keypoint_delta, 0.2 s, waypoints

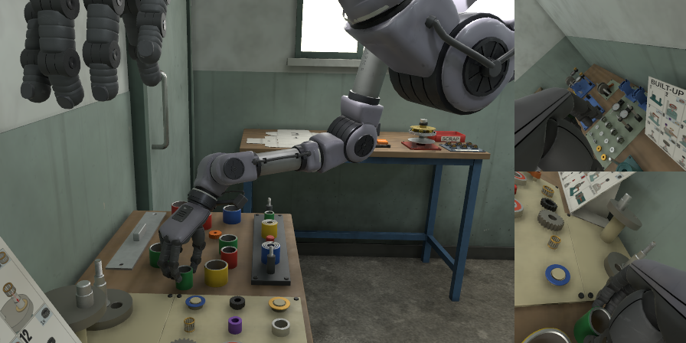R -142 449 812, -2 100 -3, -65 -3 -76, 29, tips 14 25 124, 22 69 125, 5 69 125, -11 40 63, -27 38 56. L -97 19 296, 0 100 0, 22 0 98, 96, tips 15 12 123, 26 -105 124, 5 -106 125, -16 -106 122, -40 -102 103. Base. Camera 484, 1 27 96, 100 -2 0

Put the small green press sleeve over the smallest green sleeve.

R500499500490500488510501512t504529490i499485496m500486495r500500497l500500498 L500500500500500500499500500
